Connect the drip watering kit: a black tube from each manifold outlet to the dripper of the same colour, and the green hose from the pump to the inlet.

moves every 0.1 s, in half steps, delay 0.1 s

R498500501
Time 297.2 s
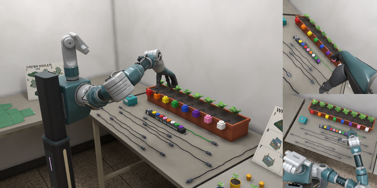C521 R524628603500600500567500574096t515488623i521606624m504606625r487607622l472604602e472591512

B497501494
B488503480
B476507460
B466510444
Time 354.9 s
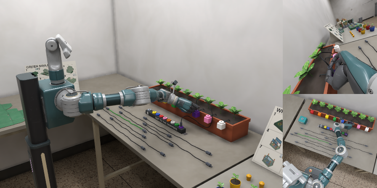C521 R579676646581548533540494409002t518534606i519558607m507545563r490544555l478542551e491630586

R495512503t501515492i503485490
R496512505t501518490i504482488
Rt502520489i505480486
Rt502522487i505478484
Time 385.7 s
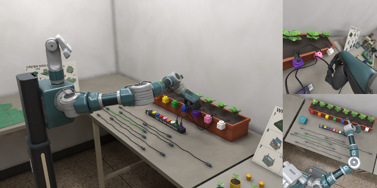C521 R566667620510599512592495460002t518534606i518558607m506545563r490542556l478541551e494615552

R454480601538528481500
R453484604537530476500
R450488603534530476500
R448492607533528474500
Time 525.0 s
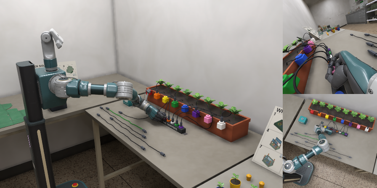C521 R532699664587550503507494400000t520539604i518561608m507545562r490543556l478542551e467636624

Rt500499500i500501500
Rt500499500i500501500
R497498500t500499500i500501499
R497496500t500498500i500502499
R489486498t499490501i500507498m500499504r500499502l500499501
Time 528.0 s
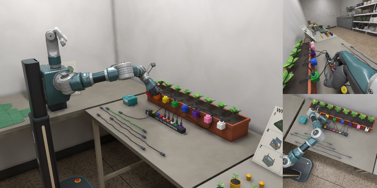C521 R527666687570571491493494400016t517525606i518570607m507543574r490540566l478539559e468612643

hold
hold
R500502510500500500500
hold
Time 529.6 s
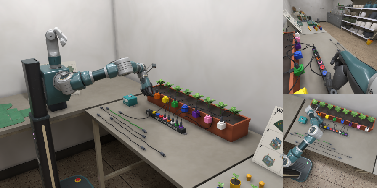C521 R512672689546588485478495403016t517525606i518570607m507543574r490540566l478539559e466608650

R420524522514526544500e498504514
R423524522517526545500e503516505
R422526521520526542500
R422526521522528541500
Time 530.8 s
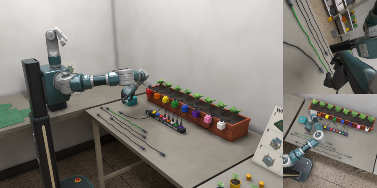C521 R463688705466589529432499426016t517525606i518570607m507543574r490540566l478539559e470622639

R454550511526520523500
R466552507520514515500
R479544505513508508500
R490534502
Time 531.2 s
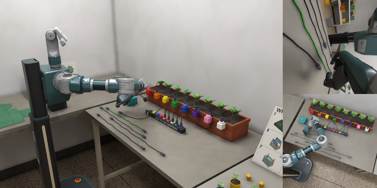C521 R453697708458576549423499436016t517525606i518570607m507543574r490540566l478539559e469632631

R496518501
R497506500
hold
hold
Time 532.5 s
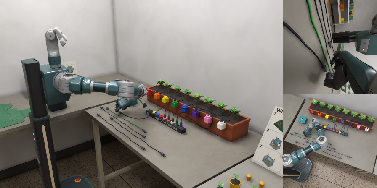C521 R452705709455574549423496436016t517525606i518570607m507543574r490540566l478539559e469637632

R496526498
R497518500
hold
R496504501i499499500
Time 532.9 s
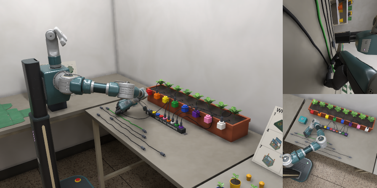C521 R452710708453574548424494436016t517525606i518570607m507543574r490540566l478539559e469640635

hold
hold
R496502501498498501500t501499501
hold
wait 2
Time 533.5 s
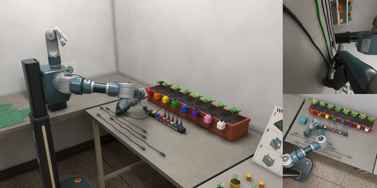C521 R451710708453574547424493435016t516525606i517569607m507543574r490540566l478539559e469640635

R497502500t502504501i501495500
hold
R497500500t501504501
Ri500495500
Rt501502500
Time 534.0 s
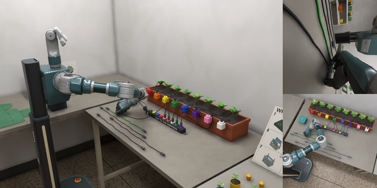C521 R452710708453574547424493435011t516528606i518564607m507543574r490540566l478539559e469640635

R497502500t501502500i500496500
Rt501503500i500495500
Rt502504500i501495500
Rt502504500i501495500
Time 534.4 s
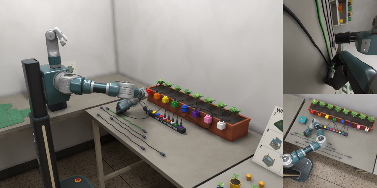C521 R452710708453574547424493435006t516530606i518560608m507543574r490540566l478539559e469640635

Rt502505498i501495497
Rt503516492i503485490m500500498r500500498l501500498
Rt504525485i505477483m500500497r500500497
Rt504527483i506475481m500500497l501501497
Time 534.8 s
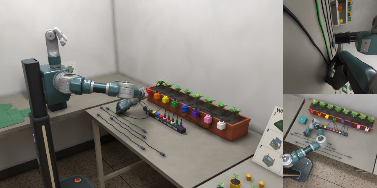C521 R451710708452574547424493435003t517533606i518559608m507543573r490540565l478539559e469640635

Rm500500497r500500497
Rm500500497r500500497l501500498
Ri506475481m500500497l500500498
Rm500500497r500500497l500500498
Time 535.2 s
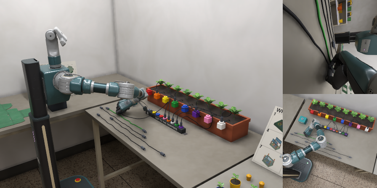C521 R451710708452574547424493435000t517536605i518558608m507543569r490540562l479540556e469640635

R498500501
R498492501m500500497r500501497l500501498
R497482500
R497468500t504523485i506475482m500500497r500501498l500501498
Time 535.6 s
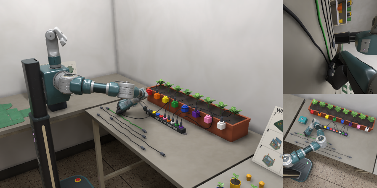C521 R452709708452574547424493435000t517536605i518559608m507543566r490540559l479540554e469640635

R497462500t503519488i505478485r500501498l500501498
R498472501t502515491i504481489m500501497r500501497
Rt501511494i503485492l500501498
Rm500501499r499501499
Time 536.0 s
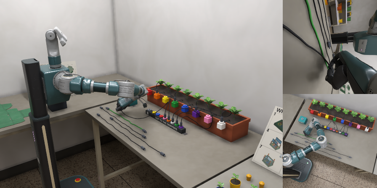C521 R452703708453574547424493435000t518536605i518558608m507544563r490542556l478541551e469637634

Ri503486492m500501500r499502500
hold
R500490497
R510476493499500498500
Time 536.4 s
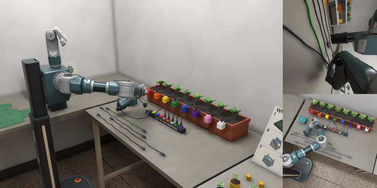C521 R452703708453574547424493435001t517535606i518558608m507545562r490543555l478542550e469637634

R524458486495494493500
R538446478488486486500
R553438470482478481500
R565436464477474477500t502514492i503485491m500500501l500500501e501444529
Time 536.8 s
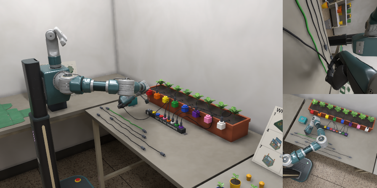C521 R456696705454578543427494432001t517535606i518558608m507545562r490544555l478542550e469633633

R577438456477472474500t503517490i504483489e498440526
R581442452478472472500t503519488i504481487e497436531
R585446450479472471500t503522487i505479485e495440528
R586452452480470468500t503524484i505477482r500499500e492442527
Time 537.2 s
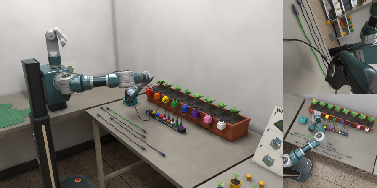C521 R471685696461590522439494421001t518535606i518557608m507545563r490544555l478542551e469621638

R586456449480470468500t503526482i506475480e488440521
R586456449483470468500e487440519
R588458448484472467500e487450509
R590462447486472466500e490464500
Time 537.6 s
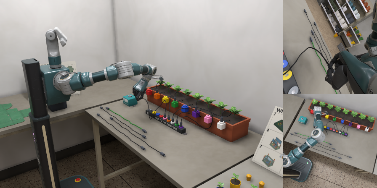C521 R490676684478598504455493411001t518535606i519558608m507545563r490543556l478542551e467609641

R591468446487472465500e493472490
R590470444490470465500
R590474444490470465500
R589476442492470464500
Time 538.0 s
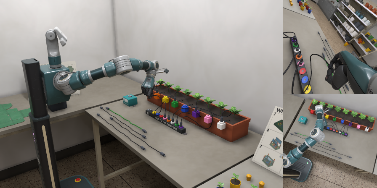C521 R509669673501600494471494404001t518536606i518558608m507545563r490543556l478542551e466602639

R591478441494472463500
R591482441496472463500
R591486441496470463500e501518443
R592488440499470464500e503536432
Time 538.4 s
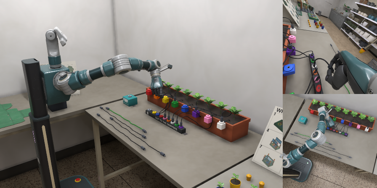C521 R528664661526596491489494401001t518536606i518558608m507545563r490543556l478542551e465599632

R593492437501470463500e503550424
R593496437502470462500e500556424
R593498437504470463500e495554427
R593502437505470462500
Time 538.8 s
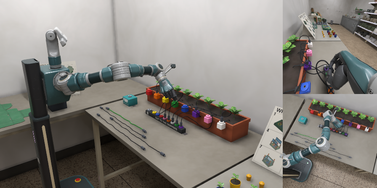C521 R548662648549587498507494400001t518536606i518558608m507545563r490543556l478542551e464607617

R594506436506470464500
R595510440509470464500
R595516443512470465500
R592526450512472465500
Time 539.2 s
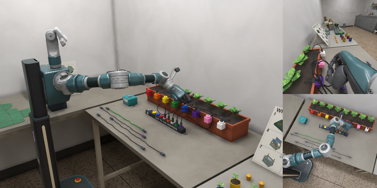C521 R568663636567573513525494403001t518536606i518558608m507545563r490543556l478542551e462615606

R582532460509476471500
R566536476508482480500
R545536491504490488500
R526532499503496493500
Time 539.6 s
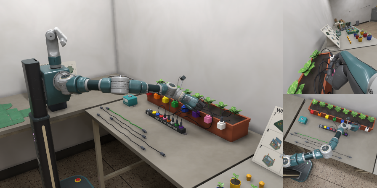C521 R585668627576558529539494408001t518536606i518558608m507545563r490543556l478542551e464622607

R511520502
R501508502t503522485i505477483m500500499r500501499
Rt502518489i504480487m500501498l500501499
Rt501514492i503484490r500501498
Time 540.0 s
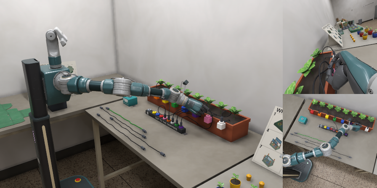C521 R589673627578555531541494409001t518536606i518558608m507545563r490543556l478542551e465626611

Rt501512494i502486492r500500499
Rm500500501l501499500
hold
hold
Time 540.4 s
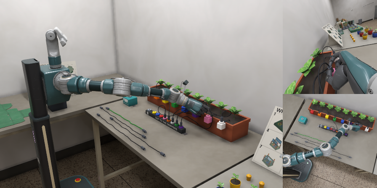C521 R589673627578555531541494409001t517535606i523557609m507546561r490544554l477543550e465626611

hold
Rt504513493r500500501l500500501
hold
hold
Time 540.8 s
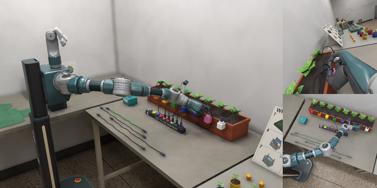C521 R589673627578555531541494409001t516535606i524557609m507546562r490543555l478542550e465626611

R496498498506500505500
R497498495512500511500
R497498492518500515500t505513493i498487491m500499501l501500500
R497498492519500516500
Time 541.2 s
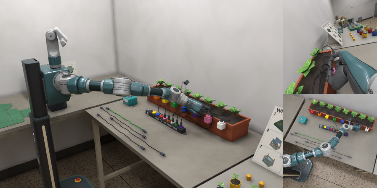C521 R589673627576557533541499409001t516535606i524557609m507546562r490543556l477542551e465626611

R498498494518500515500
R496498498512498511500i503488493
hold
hold
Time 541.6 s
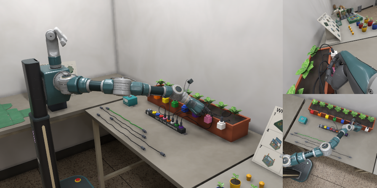C521 R589673626570559540541513410001t520534606i519557608m507545563r490543556l478542551e465626612

Ri499487492
hold
hold
hold
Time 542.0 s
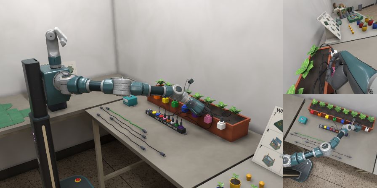C521 R589673626569559541541514410001t519534606i520557608m507545563r490543556l478542551e465626611

Ri502488494
R494496502
hold
hold
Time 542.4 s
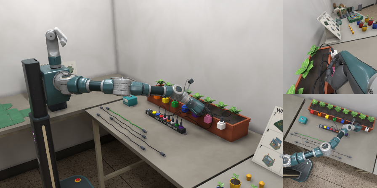C521 R589673626569559541541514410001t520534606i518557608m507545563r490543556l478542551e465626611

hold
R496500501497502495500
R497500500491502491500
R498502501486500488500
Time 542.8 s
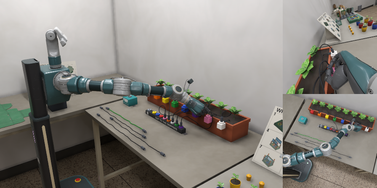C521 R589673626571559539540512409001t520534606i518557609m507545563r490543556l478542551e465626611

R500502500485500486500
R500504500484500484500
R499502498484500484500
R499502498484500487500e505508514
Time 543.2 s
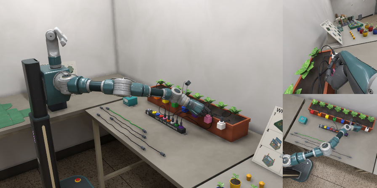C521 R591674626576556533541498409001t520534606i518557609m507545563r490543556l478542551e466627612

R499502498484500487500
R498502501486500488500
R497504500490500490500
R500504497
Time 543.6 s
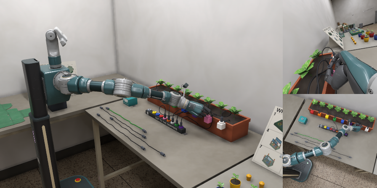C521 R591675625581552528540485410001t520534606i518557609m507545563r490543556l478542551e466628614

R502508496
R499510498
R495510503
R493510505t500516491i503485491
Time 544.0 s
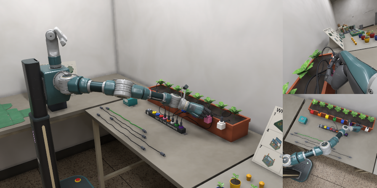C521 R592676624581551527540484410001t520535606i518557609m507545563r490543556l478542551e467630615

R495512506t501518489i504482489
R495512506498500501500t500521487i504480487
Rt501523485i505478484
Rt501525483i506476482
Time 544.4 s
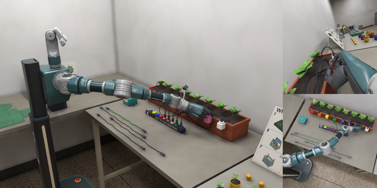C521 R592677624582551526539483410001t521535605i519557608m507545563r490543556l478542551e467631616

Rt501526482i506475481
hold
R493514507t501525482
R492520510
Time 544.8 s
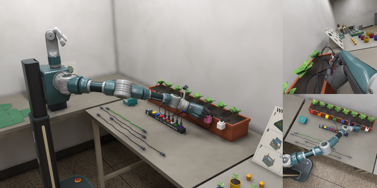C521 R592677624582551526539483410000t521536605i518558608m507545563r490543556l478542551e467631616

R490528514
R490530517
R490534517t500523483i506473479
R492538516
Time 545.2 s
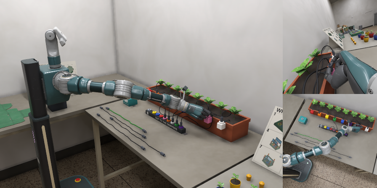C521 R591678625582551526539483410000t523539604i518560609m507545563r490543556l478542551e467632617

R490538514t499520486
hold
hold
hold
R494522509t498513492i504475485
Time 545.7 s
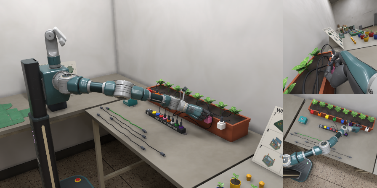C521 R591680626582551526539482410000t525542602i519563609m507545563r490543556l478542551e467633618

R496514505t499504497i501490496
R497506502t500499500i500499500
R497498500t500499500i500501500
R496496501t499498501i500502500
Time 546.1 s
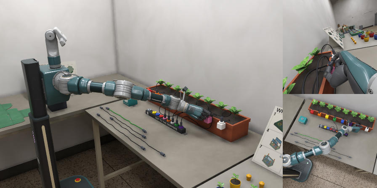C521 R591680626581552526540483410000t526541602i518564610m507545563r490543556l478542551e467633617

R496494501t499498501i500502500
R496488501504500499500t499493502i500503499m500500502r500499501l500499501
R496482498507500503500t495490503i499502498m500499505r500499502
R495476496512500506500t494491503i499500499m500500506r500498506l501498505
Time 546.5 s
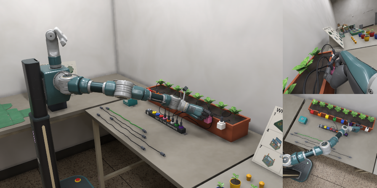C521 R592679626581552527540485410004t525536603i518567609m507545564r490543556l478542551e467632616

R497476495513500508500i500498499m500500506r500499504l501499504
R497476495513500508500t497498501i500498500m499500506r500498507l501499506
R498476497510500508500r500499505l500499504
R496480498509500506500i500499500m500499503l500499504
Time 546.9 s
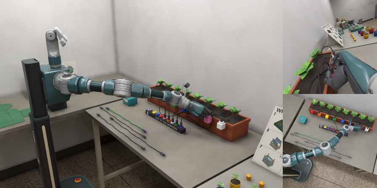C521 R592675625578553532540495409010t519529606i518566608m506544572r490541563l479540557e466629614

R497484500508500504500t499500500r500500502
R496490501t499500500
R496494501
hold
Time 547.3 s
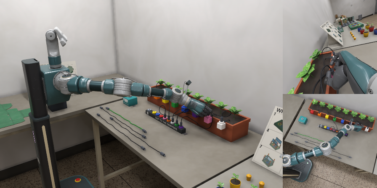C521 R592672625577554534541500409010t518529606i518565608m507543574r490540566l478539560e466627613

hold
hold
hold
R494500499
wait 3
R494496502t500502500i500497499
R492496503t500505500i500495499
